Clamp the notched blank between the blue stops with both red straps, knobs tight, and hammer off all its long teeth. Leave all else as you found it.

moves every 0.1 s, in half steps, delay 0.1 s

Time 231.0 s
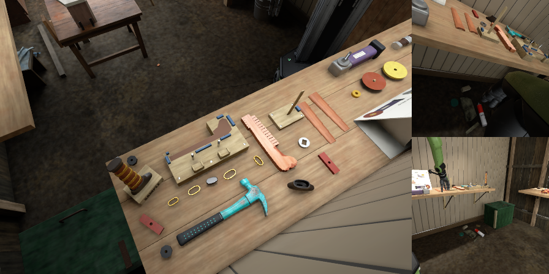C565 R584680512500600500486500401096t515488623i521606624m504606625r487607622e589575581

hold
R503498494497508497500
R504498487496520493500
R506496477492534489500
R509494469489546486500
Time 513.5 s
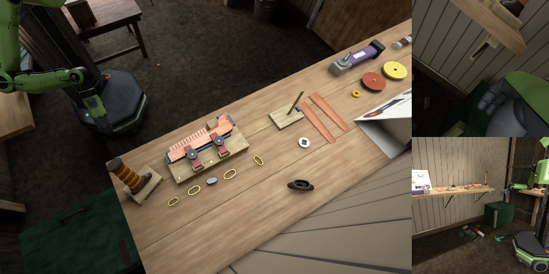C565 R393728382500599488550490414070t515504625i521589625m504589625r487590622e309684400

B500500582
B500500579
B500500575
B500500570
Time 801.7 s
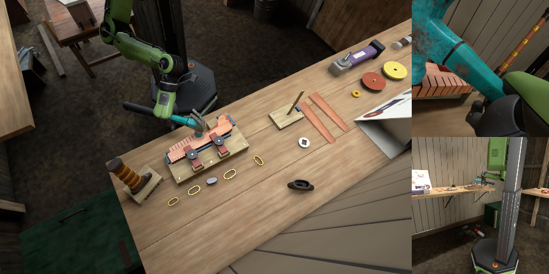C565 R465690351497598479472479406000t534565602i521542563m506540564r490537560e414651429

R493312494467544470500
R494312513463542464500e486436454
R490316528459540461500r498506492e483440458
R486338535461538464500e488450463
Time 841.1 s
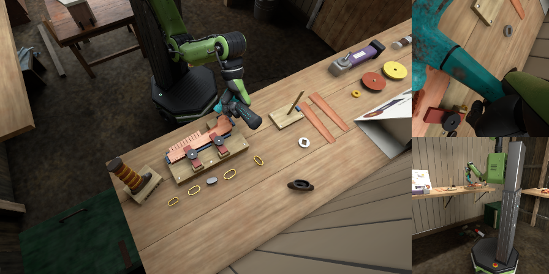C565 R505670332452550428580559487000t534565602i521542563m505540563r490537558e464665414

R469498486493492510500r499505489
R496500486495496496500m500509498r499506489 B500500499
R493504489497498497500e491508501
R494502492496494501500m500509498e488504505
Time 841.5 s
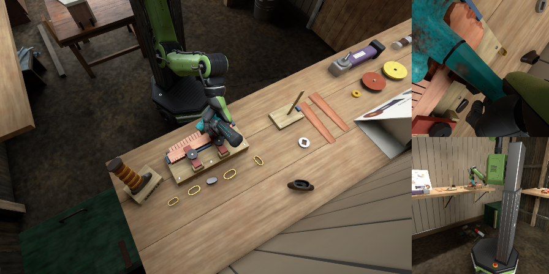C565 R500669329450545426580558482000t534565602i521542563m505540564r490537561e465666413

hold
Ri500503496r499505488
R519484508502498492500
R577436557519512466500
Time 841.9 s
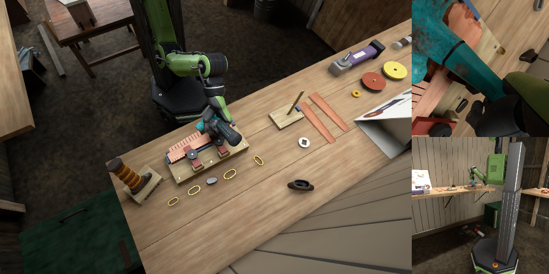C565 R500669329450544425580558482000t534565602i521542563m506540564r490537561e464666414

R628382610531524445500r499506490
R646342653541528439500
R622352643538524449500
R566408585526514470500
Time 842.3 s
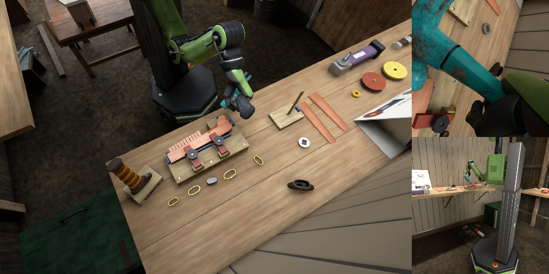C565 R524647352460574445592532476000t534565602i521542563m506539563r490537558e487651416

R522468525
Rr499507492
R485532474497490510500
R427622409480470544500i499504496r499507493
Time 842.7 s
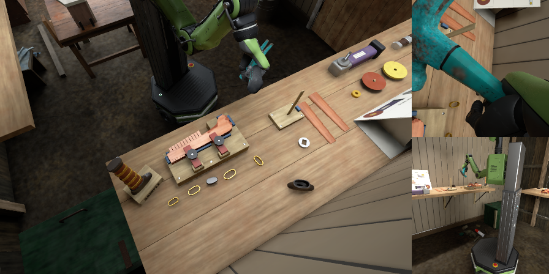C565 R528641357464580452593527474000t534565602i521541563m506539563r490537558e489648417

R359686346464454571500
R306664322451456577500e331598484
R298602338446464567500m499510500e323562490
R425516450478486523500
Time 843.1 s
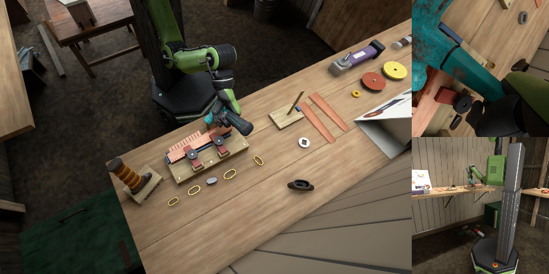C565 R499670328451544425578560483000t534565602i520542563m506540565r490537564e465665413

R497498495496496499500r499506490 B500500499
R492502491e492506500
R494500494e493500502
Rr500506490e491498503
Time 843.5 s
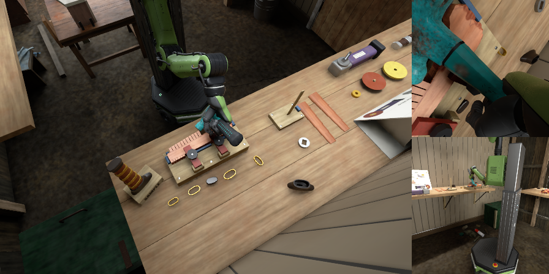C565 R500669329450545426579559482000t534565602i520542563m505540564r490537561e465666413

Ri500503495m500509498
R511490505504498495500
R554460544522510477500r499506489
R597424586537522461500e593442505
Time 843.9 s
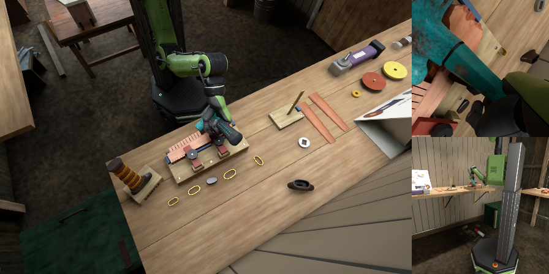C565 R501668330450548428580557482000t534565602i520542563m505540564r490537559e468665413

R620390622544526457500i500503495e609414512
R608386620540524464500e595408516
R563428575527514479500e559438514
R523472526e523468507
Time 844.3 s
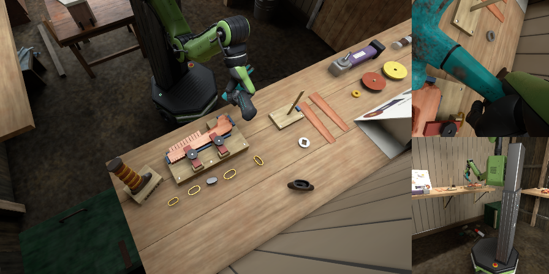C565 R522651353456575451590540480000t534565602i521541563m505539563r490537558e486652415

R506494502507502496500r500506492e503486503
R496516484501494504500e491502501
R462584434486476525500e453540498
R410634378468462543500e406572494
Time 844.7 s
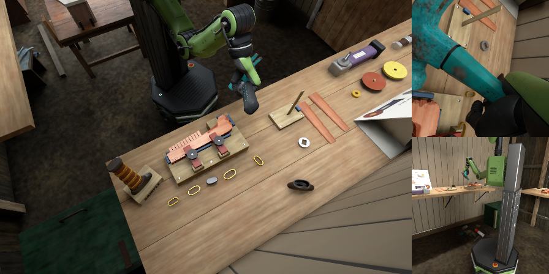C565 R521653351455574450589542482000t534565602i521541563m505539563r490537558e483655415

R344616341449462551500m500510500r499507493e355582487
R306560336434468551500i500504496e327560485
R412506433468486522500
R500496494496496499500 B500500499
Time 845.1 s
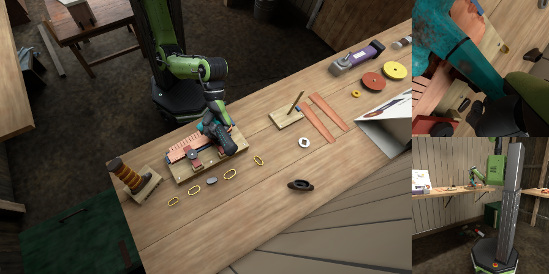C565 R500669329449547428579559483000t534565602i521542564m506540565r490538561e466665413

R493500489r499506490
R492500491
R495500494
Ri500503495m499509498r499506489
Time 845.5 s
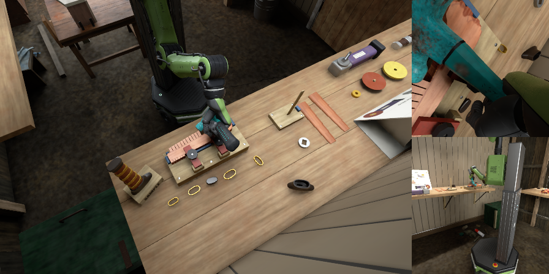C565 R499669328448547428579558481000t534565602i521542563m506540564r490537561e465665412

R508492500499494498500
R563444548508502475500
R623384605517508453500m500509498
R652338653526512441500i500503495
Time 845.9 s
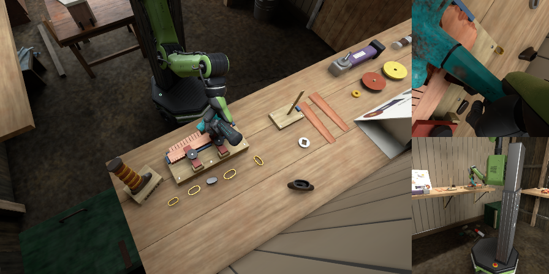C565 R503666331450551430582554480000t534565602i521542563m505540563r490537558e468664413

R637334661530510444500
R582388609521506465500
R531452543513502485500
Rr500506492
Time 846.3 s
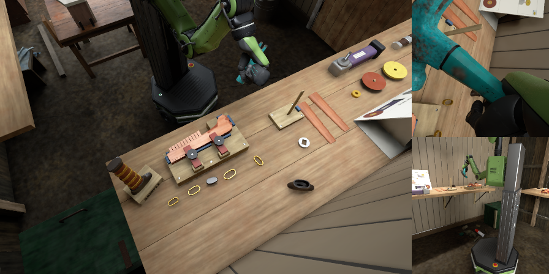C565 R529639359467574442595526480000t534565602i521541563m506539563r490537558e490652417

R495512490501498502500
R444594431482488530500r500506493e431560493
R378680360465474560500e364606488
R316690322453470578500m499510500e320606487
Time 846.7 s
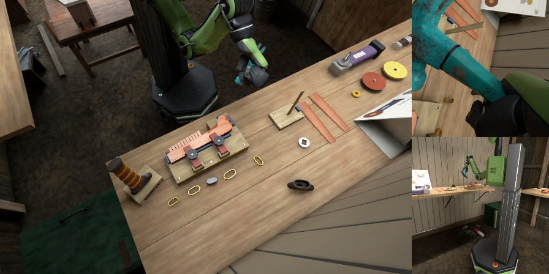C565 R521651349460564435591537482000t534565602i521541563m506539563r491537558e477663415

R288644326449468578500e308572491
R394548421474482538500e405524496
R503494497497496497500r499505489 B500500499
R493502487i499503496r499506491e489506501
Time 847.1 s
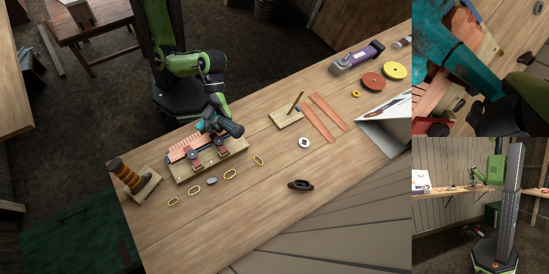C565 R501668331452540422580557481000t534565602i521542563m505540564r491537561e462669414

R492502491r499506490
R497502495
R498504493
R501500496500494500500m500509498
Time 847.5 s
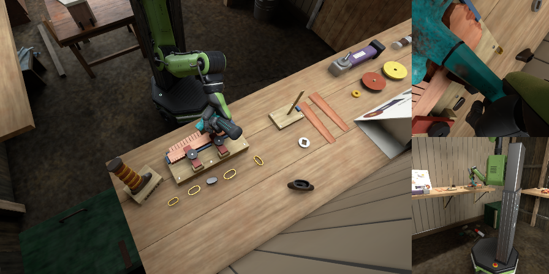C565 R500668330452541422580556479000t534565602i520542563m505540564r490538561e462669414

R531474516510506482500e529476503
R569440542522518463500r499506489
R596410567533526454500
R605388582537526453500r499506491
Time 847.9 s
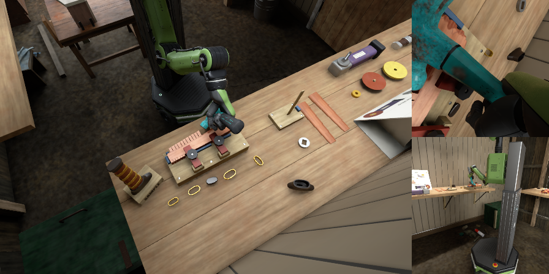C565 R508662335453556432586544476000t534565602i520542563m505540563r490537559e473661414

R600378596541526456500i500504496m500510499
R588376596540524460500
R559412566527514473500
R529460530514506488500
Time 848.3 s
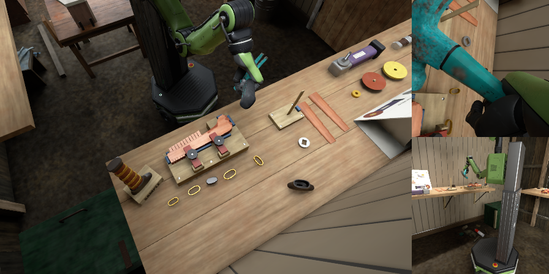C565 R525642352461580454591527469000t534565602i520541563m505540563r490537558e487647415

R507490504i501504496m500510500
R497504491501498503500r499506492
R450594445489478530500
R389690384474456563500e395610493
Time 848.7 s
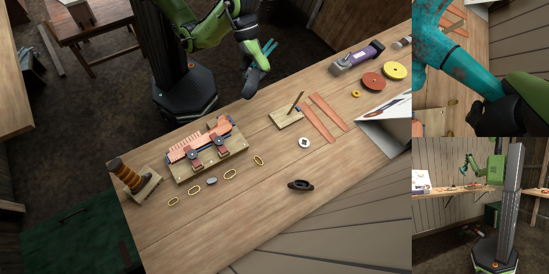C565 R526641354462582457591527469000t534565602i521542563m506540563r490537558e487648414

R329698343459452577500i500504496e348616491
R297634330447456571500e325582490
R368550399462472541500
R502492507501498498500r499505488
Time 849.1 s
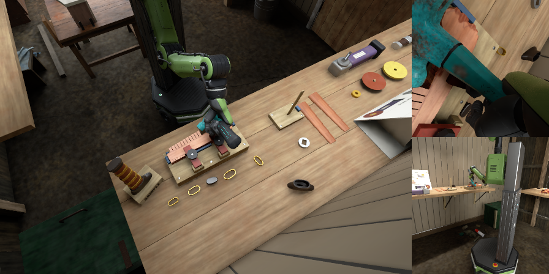C565 R498670329447549431579558480000t534565602i521542563m506540565r490537561e466663413

Rr499506490
Ri499503496
hold
hold
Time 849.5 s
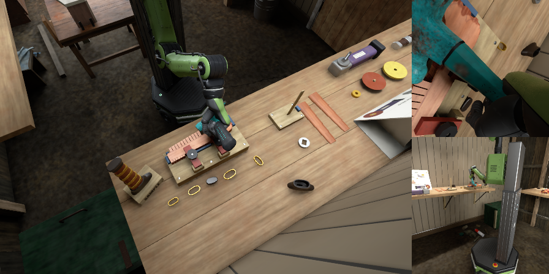C565 R498669328447548431579557478000t534565602i521542563m506540564r490537561e465664413

R563448540515496486500
R630392588530496471500m500509498
R664338632534492464500
R641350635533490475500
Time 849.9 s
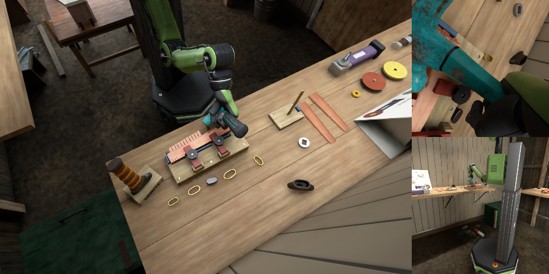C565 R514657339454562437586549486000t534565602i520542564m506540563r490537558e482653414

R533496537516490503500
R413658415493490531500
R322688336464484548500m499510499
R291606322440474551500e322584481
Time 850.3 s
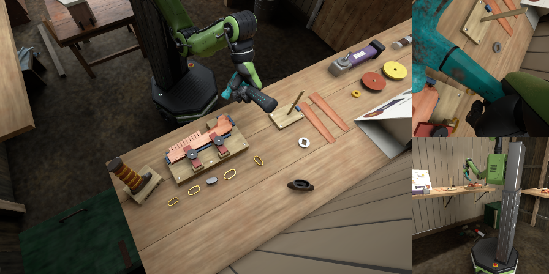C565 R513665339452560436582557492000t534565602i520542563m506540563r490537558e473662414

R379522410i500504495r499506493e392532492
R503490505499498497500
R494506492
hold
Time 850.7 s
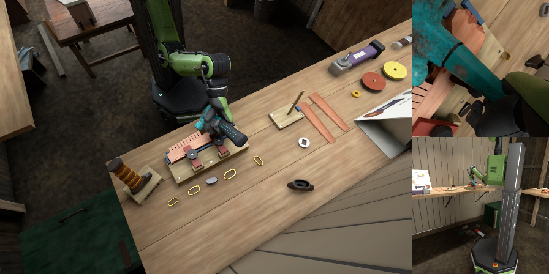C565 R500669329449546428577562485000t534565602i520542563m505540564r490537560e467664413

hold
hold
R559448545511510472500
R620392598524528443500r500506490
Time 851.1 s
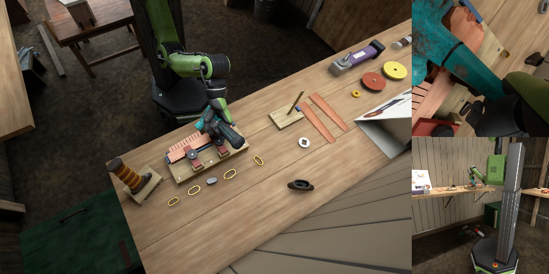C565 R500669330449548429578561485000t534565602i520542563m505540564r490537560e469663413

R650340638531536428500
R624354636531532440500
R513486525509500497500
R395632392482468553500r500506493e409564491
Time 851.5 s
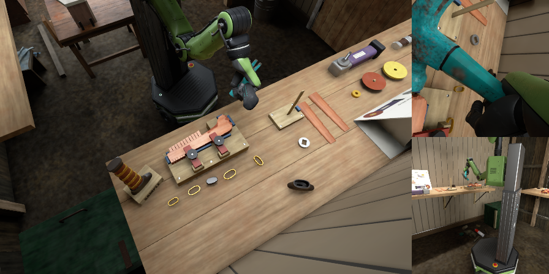C565 R524647353461576448592530474000t534565602i521542563m505540563r490537558e486653415

R312682323459458579500e338598483
R285636321447460578500e315576489
R392542423472478537500m499510500
R502492501496496499500r499505489
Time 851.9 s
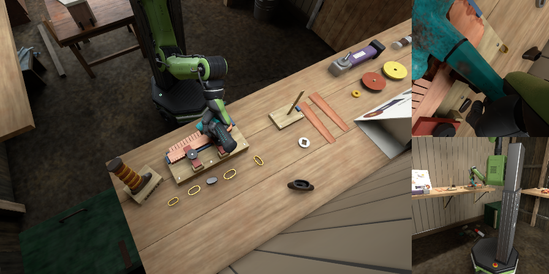C565 R499669329448547429579558481000t534565602i521542563m505540564r491537560e465666413

Rr499506491
hold
hold
R497502495497494501500m500509498
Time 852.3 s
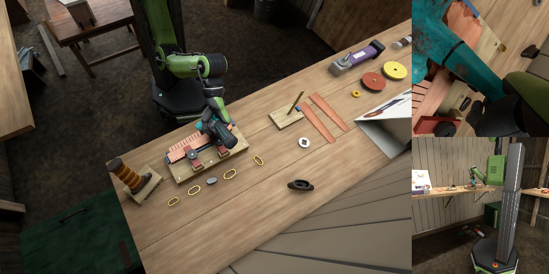C565 R498669329448547429579557479000t534565602i521542563m505540564r490537561e465666412

R504496499500494500500r499506489
R562456536512492489500
R631406584527488475500
R673354632537484469500e644404521
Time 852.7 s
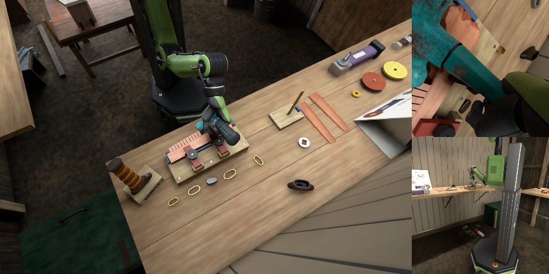C565 R502667331450550430581556482000t534565602i521542563m505540563r490537558e468665413

R659346645537482476500i500503496e633386530
R544468547518490501500e536460513
R411632422498498529500e423558491
R315682334467506538500e342604476
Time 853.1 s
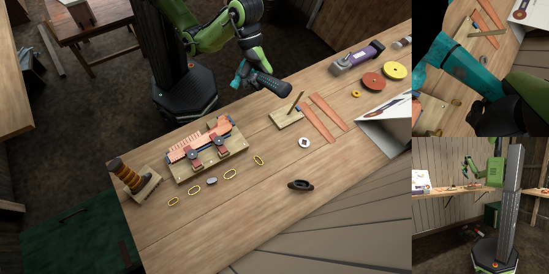C565 R525651350461566436586550498000t534565602i521541563m505539563r490537558e483657415

R278628316444506531500r499506493e310586479
R374536407m500510500e388536489
R501490511501500498500
R493500489
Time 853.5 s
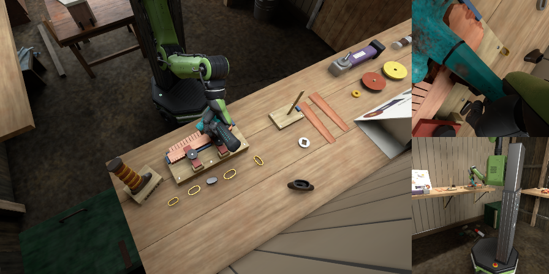C565 R500669329449547428578560483000t534565602i521542563m505540564r490537560e466666412

Rr499506490
R497502495
hold
R498502493
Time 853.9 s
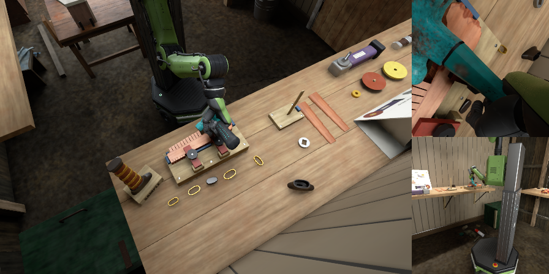C565 R499669329448547429579558481000t534565602i521542563m506540564r490537560e466666412

R538466526506504481500
R602412582517518451500m500509498
R647358633526528430500
R650330665535532427500
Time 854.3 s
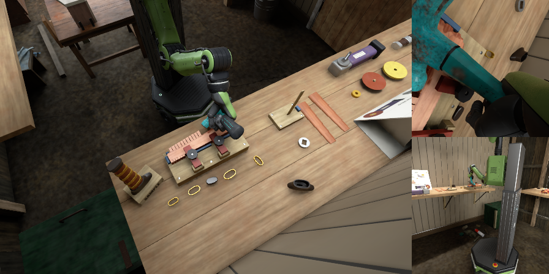C565 R511660338454562437588541476000t534565602i521542563m506540563r490537558e478660414

R566420585521512471500
R441578440498480535500
R339678335475464576500e369584478
R295666311458462581500m499510500e327584484
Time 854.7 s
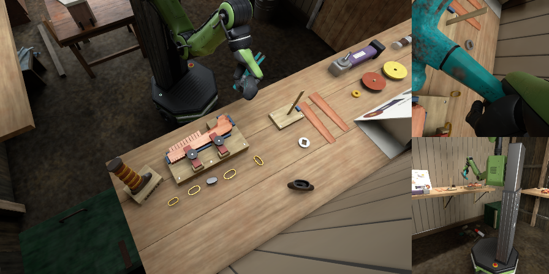C565 R520652350457571443590534475000t534565602i521541563m506539563r490537558e482658415

R337590370459468558500e358546494
R490498505500494506500r499506491
R496498492496496499500r500506491
R493500489499498497500e492504500
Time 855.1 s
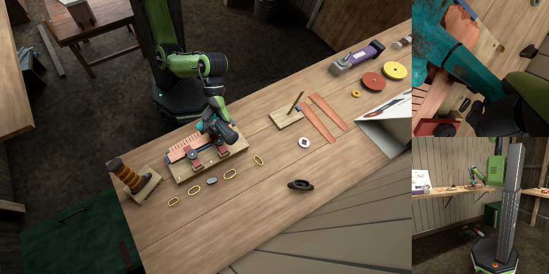C565 R499669330447547429580556478000t534565602i521542563m505540564r490537560e465667412

Re493498502
hold
Rr499506490
R529482513507496492500m500509498
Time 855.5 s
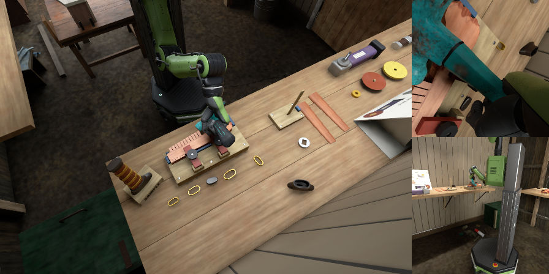C565 R498669329447547430580555477000t534565602i521542563m505540564r490537560e464667412

R592440556524500476500e582452504
R647390602540502464500e626408514
R669346640547502464500i499504496e641370524
R604410599532496483500e585416522
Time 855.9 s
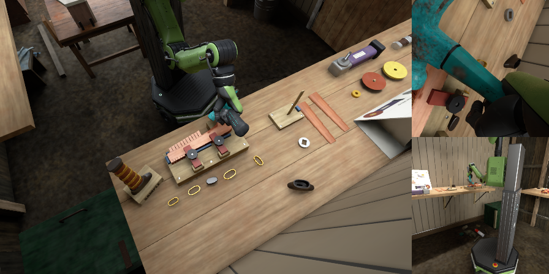C565 R517656343455567441588545484000t534565602i521542563m506540563r490537558e486653414

R470560476503490518500e472520502
R351666366474484544500e376598483
R290642320447478555500e324598479
R300566340438474550500i500504496e326562486
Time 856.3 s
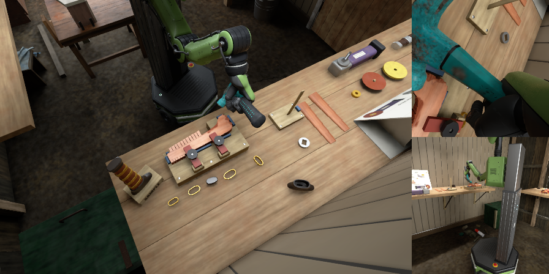C565 R506669334450556434581558487000t534565602i520542563m506540563r490537558e468665412

R441500461480488517500
R495498494494496498500r500506490
R491502489499498497500e492506500
R494500494e493498502
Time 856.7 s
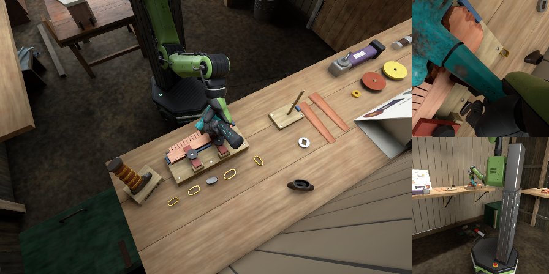C565 R499670329448548429579559482000t534565602i520542563m506540564r490537560e467666411

Re492496504
hold
R523478513502500488500
R589424565511514457500e562470511
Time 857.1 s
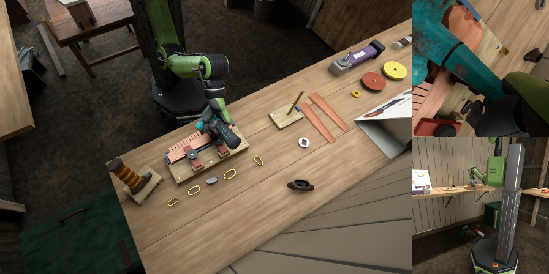C565 R499669329448549430579559482000t534565602i520542563m506540564r490537560e468666412

R645368622521528431500i500503496e602440521
R661324664528532423500r499506492e620414531
R604380626526520449500e584438526
R477528485506492514500e486504498
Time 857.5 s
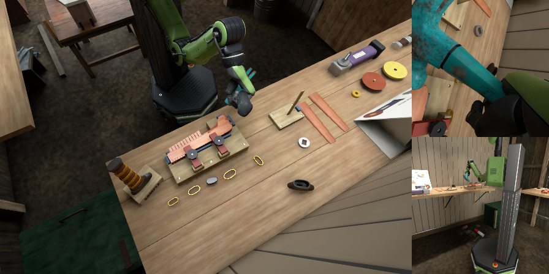C565 R526645354464576445593524472000t534565602i521542563m506540563r490537559e488654416

R365658360485470569500m499510500e391566479
R304686309465462586500e335584478
R312636337457464572500e337566492
R447526463487486521500
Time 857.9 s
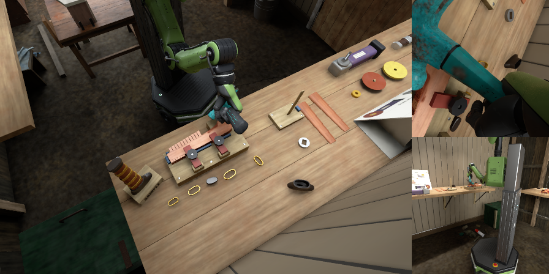C565 R498670327448547428580557480000t534565602i521542563m505540564r490537562e465667412

R503494499497496497500r499505489
R493502487497498497500r499506491e491506501
Re491498501
Rm500509498
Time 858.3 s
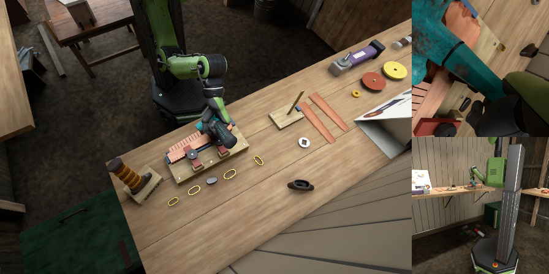C565 R498669329447548430580556478000t534565602i520542563m505540564r490537561e465667412

hold
R503496497502494501500
R554456527516496488500r500506490
R617404569531496474500
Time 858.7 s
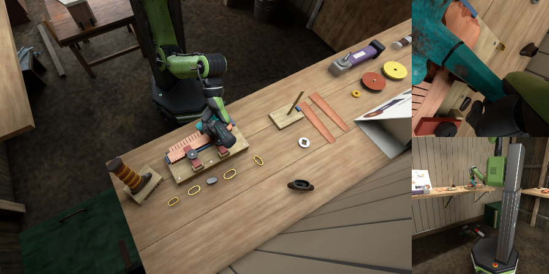C565 R499669329447549430580556479000t534565602i520542563m505540564r490537560e468665412

R653352614541494469500
R643342627541492475500i500503495r499506492
R533476542523496499500
R410642426499504525500e430574489
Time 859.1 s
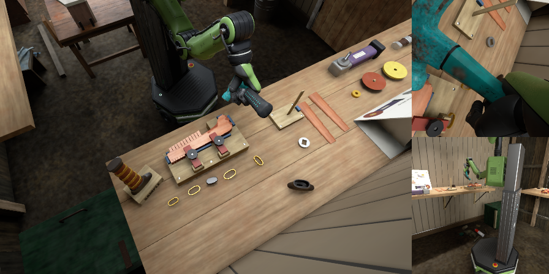C565 R524646348459571442589545492000t534565602i521542563m505540563r490537558e488648414

R315694340470506537500e350620477
R280626319441502534500m500510499e317590481
R370538405461498519500e390540491
R503490509501498498500i500504496r499505488
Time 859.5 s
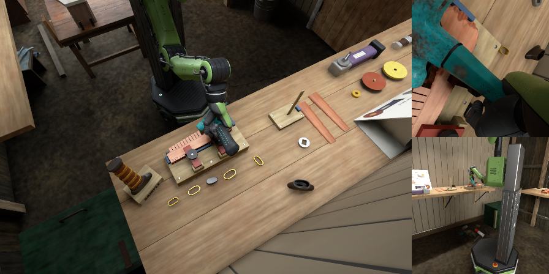C565 R497671327445553436579557479000t534565602i521542563m506540564r490537561e468663411

R493502489r499506491
hold
R497500497
hold
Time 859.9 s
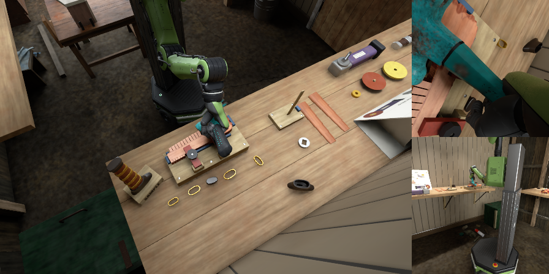C565 R497670327444553436579556478000t534565602i521542563m506540564r490537560e467663410

R497500495
R544460526505494489500
R608400571516494474500
R648342617522492463500
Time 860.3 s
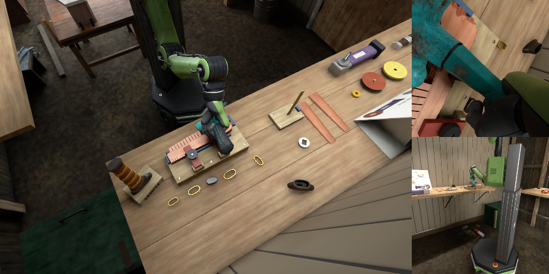C565 R502666330448557437582553480000t534565602i521542563m506540563r490537558e474659411

R647322641526490464500
R564446572515488492500
R451632456501484530500
R350706362477482554500e373622486
